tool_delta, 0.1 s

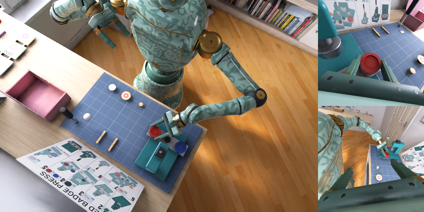R -113 675 554, 70 48 -53, -39 -36 -85, 110. L 52 909 214, -77 58 -25, -32 -1 95, 55. Base. Camera 1815, 7 93 35, 100 -8 0

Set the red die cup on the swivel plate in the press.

R500500500 L494500503500500500490 B500500500
